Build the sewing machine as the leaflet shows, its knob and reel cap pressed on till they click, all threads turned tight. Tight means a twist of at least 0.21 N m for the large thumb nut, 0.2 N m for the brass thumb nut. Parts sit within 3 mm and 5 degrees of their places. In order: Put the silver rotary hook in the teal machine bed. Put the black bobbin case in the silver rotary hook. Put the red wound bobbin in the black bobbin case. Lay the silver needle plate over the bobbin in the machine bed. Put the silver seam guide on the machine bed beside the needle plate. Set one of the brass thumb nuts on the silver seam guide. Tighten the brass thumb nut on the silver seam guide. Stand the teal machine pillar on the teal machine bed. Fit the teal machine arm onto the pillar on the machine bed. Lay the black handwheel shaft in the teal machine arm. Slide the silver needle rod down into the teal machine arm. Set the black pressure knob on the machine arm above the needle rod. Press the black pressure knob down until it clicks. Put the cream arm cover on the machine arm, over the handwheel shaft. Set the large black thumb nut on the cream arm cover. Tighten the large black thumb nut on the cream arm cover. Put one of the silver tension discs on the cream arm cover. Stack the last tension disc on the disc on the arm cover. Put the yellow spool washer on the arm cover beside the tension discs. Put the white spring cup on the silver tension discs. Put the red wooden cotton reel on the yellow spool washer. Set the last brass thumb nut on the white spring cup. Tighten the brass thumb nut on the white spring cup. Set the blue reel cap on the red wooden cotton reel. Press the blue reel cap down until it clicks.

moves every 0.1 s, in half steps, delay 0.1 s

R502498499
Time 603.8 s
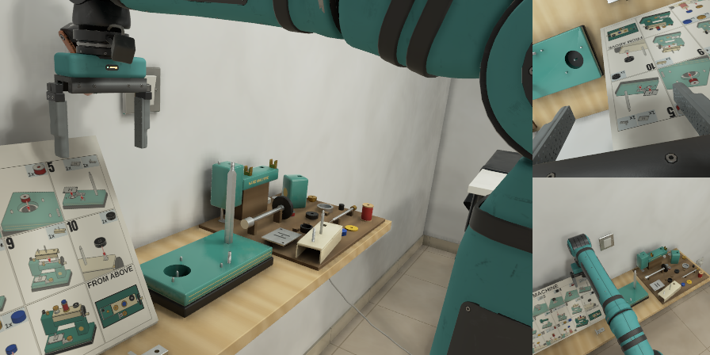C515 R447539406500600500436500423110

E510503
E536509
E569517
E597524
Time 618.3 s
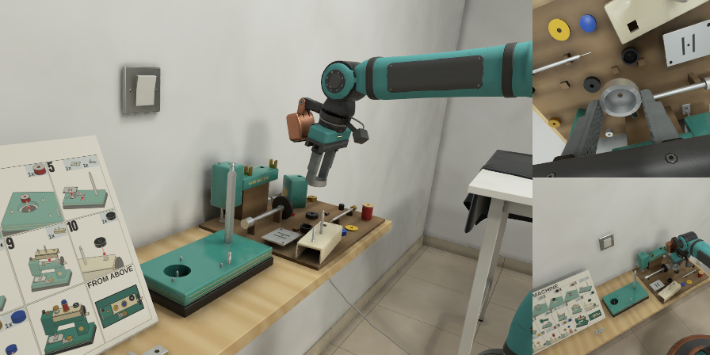C515 R531570498484598513438501421043

R419498378498496501500
R420498377
R420498377498496501500
R421500379498496501500
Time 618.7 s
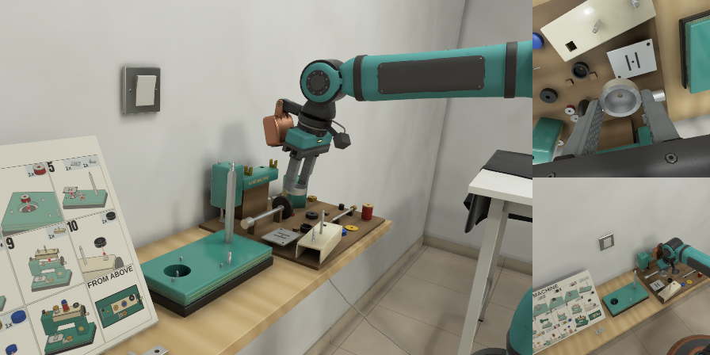C515 R520569481484598513439501420043

R420500378498496501500
R421500377498496501500
R420498378
R420498378498496501500
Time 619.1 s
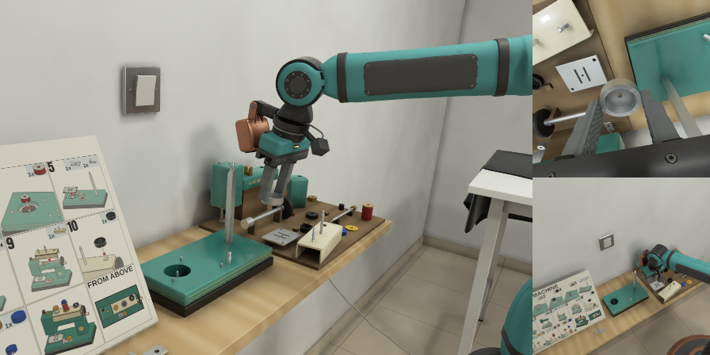C515 R505569459483598513441501419043

R419500378
R419500378498496501500
R420502380
R414510385498496501500
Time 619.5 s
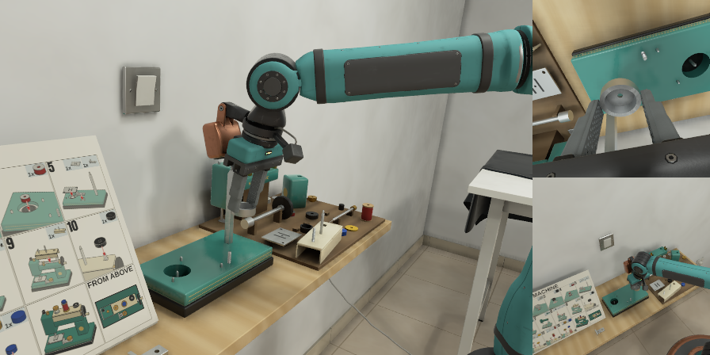C515 R492569439483598513443500418043

R408518393
R405534415
R408546440500498500500
R424548470
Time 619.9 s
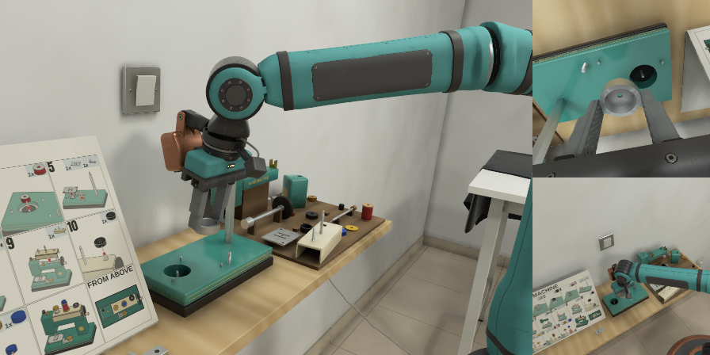C515 R479573426483598512444500417043

R446542491
R471526503
hold
hold
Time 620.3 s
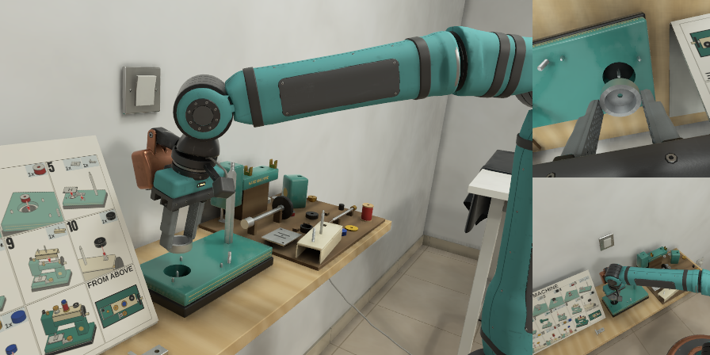C515 R470580424483598512444500417043

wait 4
R504496502
hold
hold
hold
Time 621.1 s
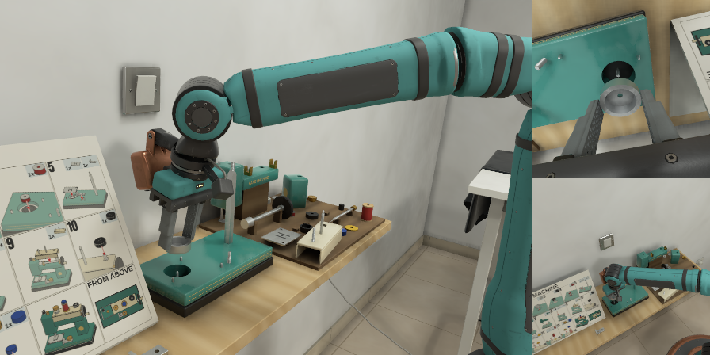C515 R470580424482598512444500417043

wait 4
R503512501
R503526501
R503542501
R501546502
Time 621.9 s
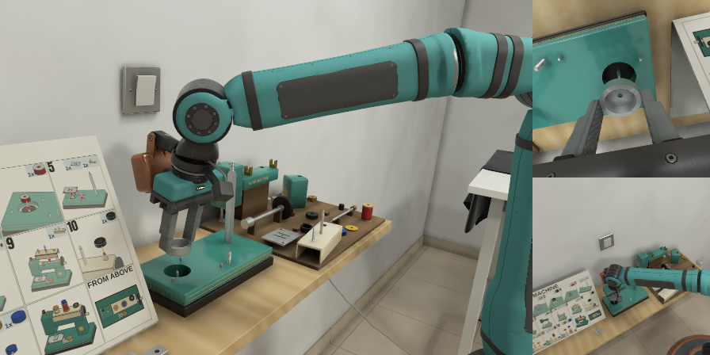C515 R470583424483598512444500417043

R503540501
R503532501
R503524501
R503518501
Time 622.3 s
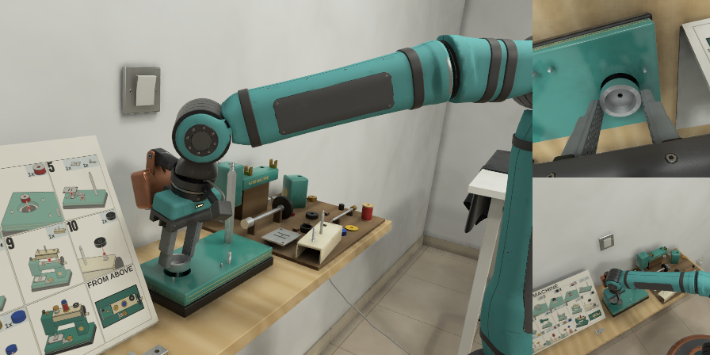C515 R470590424483598512444500417043

R503512501
hold
R503500501
hold
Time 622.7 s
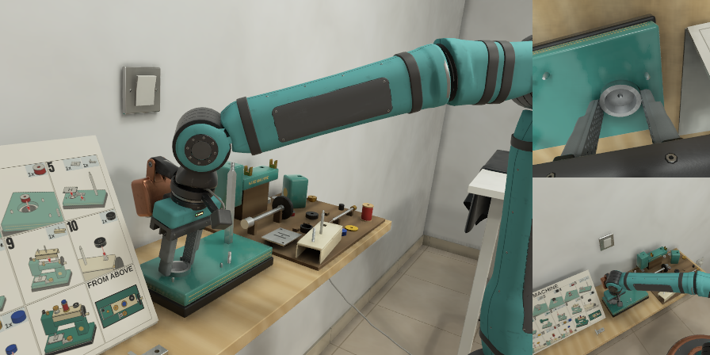C515 R470592424482598512444500417043

hold
R503498501500500500510
R503496501500500500507
hold
hold
